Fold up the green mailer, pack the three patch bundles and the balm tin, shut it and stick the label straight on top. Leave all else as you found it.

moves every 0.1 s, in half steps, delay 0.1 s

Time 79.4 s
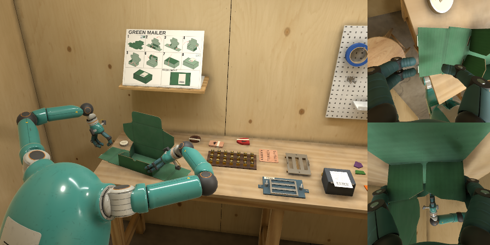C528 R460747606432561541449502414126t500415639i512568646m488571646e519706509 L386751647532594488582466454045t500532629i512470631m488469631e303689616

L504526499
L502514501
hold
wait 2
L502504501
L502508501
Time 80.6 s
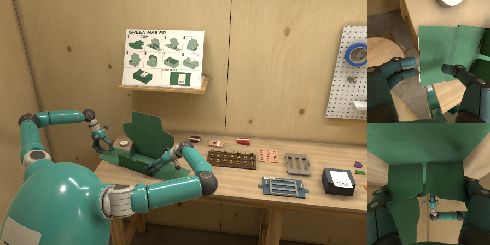C528 R460747606432561541449502414126t500415639i512568646m488571646e519706509 L387758646532594488582466454045t500532629i512470631m488469631e304692616

Rt500521508i500474504
hold
R496516499
L502502501
L506502500
L512502495
L514500494
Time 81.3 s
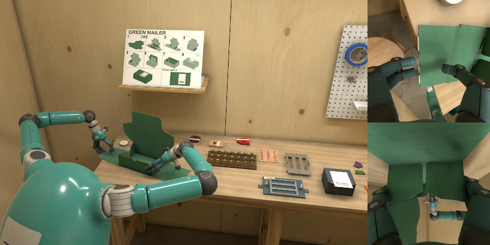C528 R460747606432561541449502414126t500415639i512568646m488571646e519706510 L388758646532594488582466454046t500532629i512470631m488469631e305692617

L515500492
L517500493
L517500493m500501500
Lm500503500
L512502495i500505500m500505500
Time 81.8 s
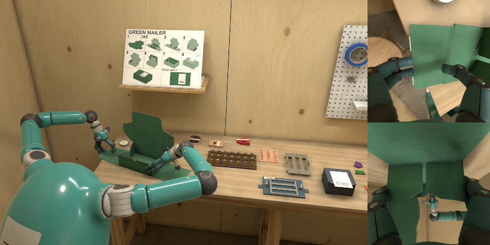C528 R460747606432561541449502414126t500415639i512568646m488571646e519706509 L391758645532594488582466454050t500532629i512465631m488465631e306692617

Lm500506499
Li500507499m500507499
L509500497i500508499m500508499
L509498497m500509499
L509496497i500509499m500509499
L510496495m500510499
L510494495i500509498
L509494497500500500500i500509498m500510498
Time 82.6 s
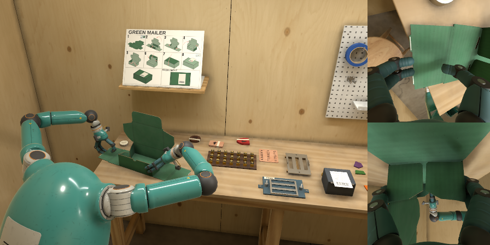C528 R460747606432561541449502414126t500415639i512568646m488571646e519706509 L390757645532594488582467454048t500532629i512467631m488466631e306692617

L512492495503500505500i500509498m500510498
L512492493507502512500
L515488492508502515500
L515484492508502515500m500509498
L515482492508502515500
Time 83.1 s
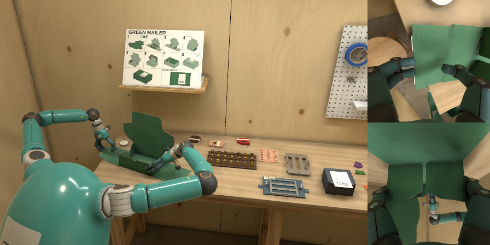C528 R460747606432561541449502414126t500415639i512568646m488571646e519706509 L391754645521598494585479452046t500532629i512469630m488469630e310689618

L517482493507500517500i500507499
L519482491509500519500
L520482489511500520500m500507499
L520484489511502520500i500505499
L520486489511502520500m500506499
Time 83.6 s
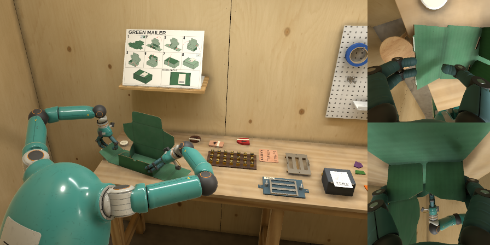C528 R460747606432561541449502414126t500415639i512568646m488571646e519706509 L393748643504600504587499451043t500532629i512472630m488472630e319686621

L521486487511500520500i500503499m500504499
L520488489511500520500i500502500m500503500
L514494494506500514500i500501500
Li500499500m500501500
Li500499500m500501500
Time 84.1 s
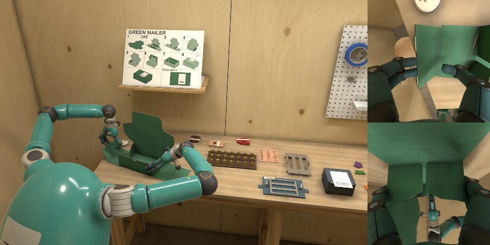C528 R460747606432561541449502414126t500415639i512568646m488571646e519706509 L396745641490599511586514451042t500532629i512473630m488472630e329684622

Li500498500m500501500
Lm500500501
L499500502i500498500
L494498505m500500499
L487496509501498498500i500499500m500500499
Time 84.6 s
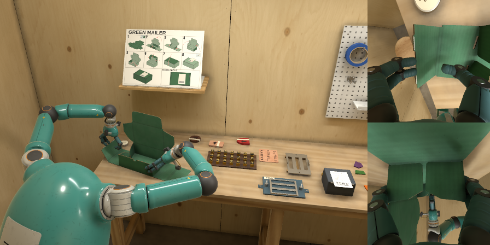C528 R460747606432561541449502414126t500415639i512568646m488571646e519706509 L396745642490599511586514451045t500532629i512470630m488470631e328684622

L476498516498496493500
L467502519493496488500
L464512521489498480500m500499500
L469520518485502473500
L477528514482502469500
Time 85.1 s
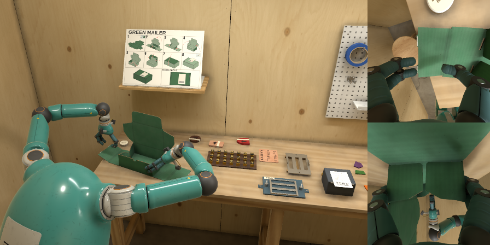C528 R460747606432561541449502414126t500415639i512568646m488571646e519706509 L389747646505600503588497452045t500532629i512469630m488470630e315686620

L482536511483502468500
L492538506485502468500
L500536500486502471500
L512524495488500478500
L522510490493500483500
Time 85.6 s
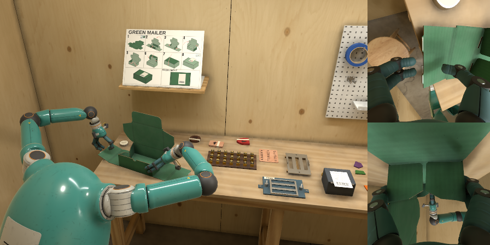C528 R460747606432561541449502414126t500415639i512568646m488571646e519706509 L387755646530595490583469453045t500532629i512469630m488470630e305692617

L527494485499500489500
L526480485505500491500
L524464484511500491500
Rt500520508m500490503 L524452484515500492500
L529448480515500492500e496474493
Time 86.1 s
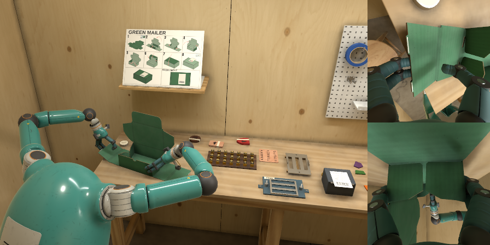C528 R460747606432561541450502414126t500415639i512568646m488571646e519706510 L394750642539592493579463452046t500532629i512469630m488470630e303690615

L536452478512502489500
R496516499 L545456476509504484500i500501500
L552460474506504481500
R496518499 L556462473501506475500
L556466475497508474500
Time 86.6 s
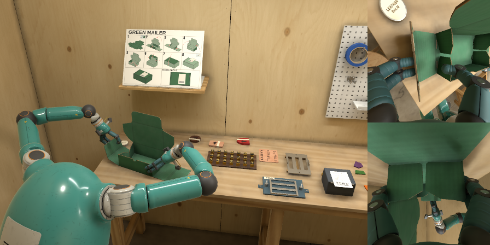C528 R460747606432561541450502414126t500415639i512568646m488570646e519706510 L408736635554584500571454446046t500532629i512469631m488468630e304687615

R496516499 L543470484494508473500
L525474495491508474500m500501501
L490480520490506484500
L462486541490502493500
L467494532
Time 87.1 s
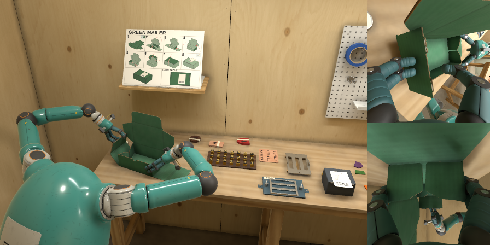C528 R460747606432561541450502414126t500415639i512568646m488570646e519706510 L410729636567573491559439447046t500532629i512469631m488469631e301689614

hold
hold
hold
hold
L460502528498502501500
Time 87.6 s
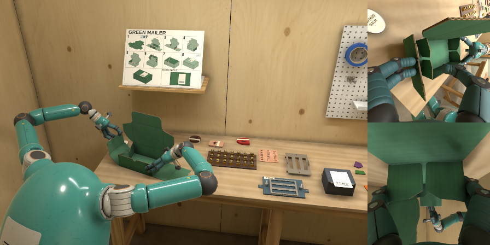C528 R460747606432561541450502414126t500415639i512568646m488570646e519706510 L408728638568573490559439447046t500532629i512469631m488469631e300689614

L420504555
L401512564
L403522558e461496471
L414538549502500499500e468498476
L431552540504500499500e476504482
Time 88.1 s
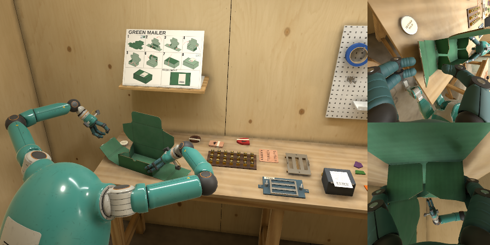C528 R460747606432561541450502414126t500415639i512568646m488570646e519706510 L383735653568573489558438447046t500532629i512469631m488469631e290689607

L466564523e491510495
L503564505502500499500
L536546484502500499500
L557524471502498499500
L566508468501500496500
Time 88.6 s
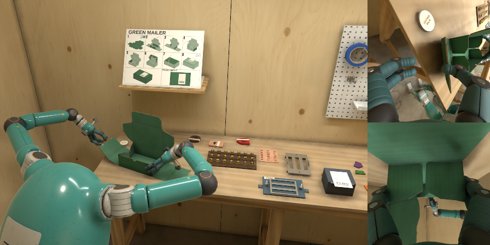C528 R460747606432561541450502414126t500415639i512568646m488570646e519706510 L389746651569572491557439445045t500531629i512469631m488469631e291692608

L566500468501502496500
L563494471500502494500t500501501
L560488474499504489500
L555486477498504487500
L553488478498504487500t500501501
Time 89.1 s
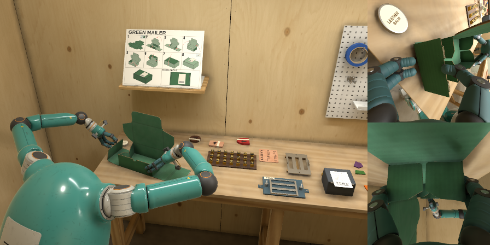C528 R460747606432561541450502414126t500415639i512568646m488570646e519706510 L403743644574566489550434444045t500532629i512469631m488469631e296695612

L551492478496506486500t500501501e521506513
L550494480496506486500e523510515
L548496481496506486500e521516513
L549504477496506486500
L551512476496506486500t500499500m500496505
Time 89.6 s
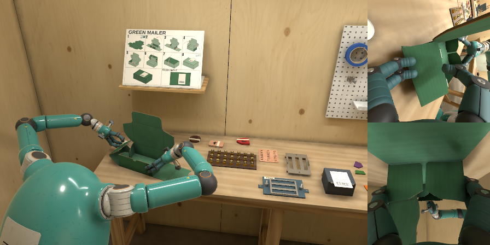C528 R460747606432561541449502414126t500415639i512568646m488570646e519706509 L417740638581556483538427444046t500533630i512469631m488470629e301697616

R493518502t500525510i500477504m500493503 L546512479495504488500m500496505
L526504489499502491500m500498503
L512502495
L506502500m500500501
R494516500 L504502501499500498500m500501500
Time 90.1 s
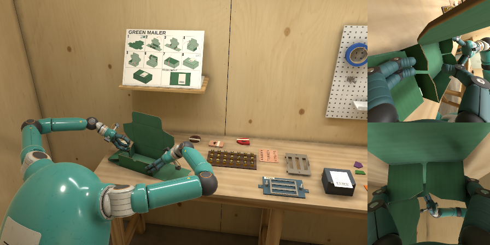C528 R460747606432561541449502414126t500416639i512569646m488572646e519706509 L422741635583552481534425444046t500532630i512469631m488467632e305701618

hold
Lm500501499
Rt500523509i500476504m500490503 L499500502500500500500m500501499
L493496504499500502500m500501499
L486490506499498504500m500501499
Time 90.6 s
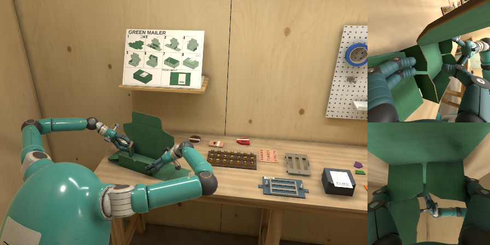C528 R460747606432561541449502414126t500416639i512569646m488571646e519706509 L422741635583552481534425444045t500532630i512469631m488469631e305700618

L471480512499496510500
L457472516497496516500
R496516499 L449472518498494520500
L446478519499492523500
L441486522500492527500m500499500
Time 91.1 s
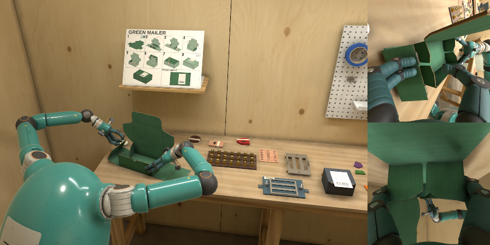C528 R460747606432561541449502414126t500416639i512569646m488571646e519706509 L410734639575564485548430447045t500532630i512469631m488470630e299693614

L439492523501492532500
L441496522501492532500
L448498520502494528500
L462500514502496521500
L476500509500496513500
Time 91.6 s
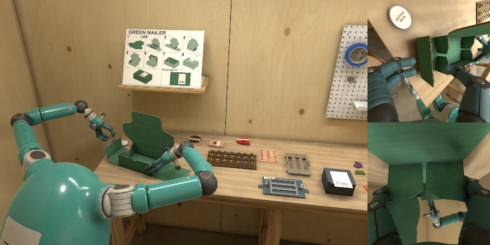C528 R460747606432561541449502414126t500416639i512569646m488571646e519706509 L395733644557581490568446450045t500532630i512469631m488469630e297688612

L488500505500498506500
hold
hold
hold
hold
L504500499503498505500t500494500i500504500m500504500
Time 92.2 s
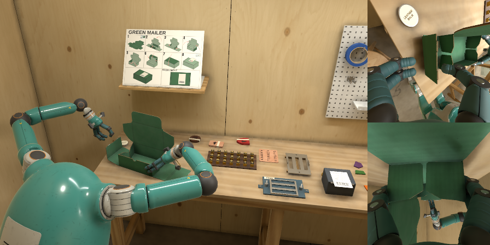C528 R460747606432561541449502414126t500416639i512569646m488571646e519706509 L393733645555583491570448450045t500532630i512469631m488469630e297687612

L510500495507498512500t500493500i500505500m500505500
L519500487511496524500i500505500m500505500e529484513
L522502484515492534500i500505500m500505500e543476517
L524504482519490535500t500501499i500501500m500501500e550478520
L521512486517492532500t500495497i500505498m500505498
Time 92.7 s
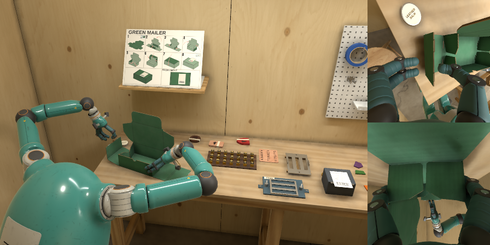C528 R460747606432561541449502414126t500416639i512569646m488571646e519706509 L397734642535594504582472450033t500525630i512475631m488475630e306683615

Rt500522509i500475504 L516528490513494525500t500501499i500501500m500501500
L510544495509496517500t500495498i500506498m500506498
L505552497507498512500t500501501i500500501m500500501
L504552499505498510500t500497500i500503500m500502500
L502542499504498507500t500502501i500498501m500498501
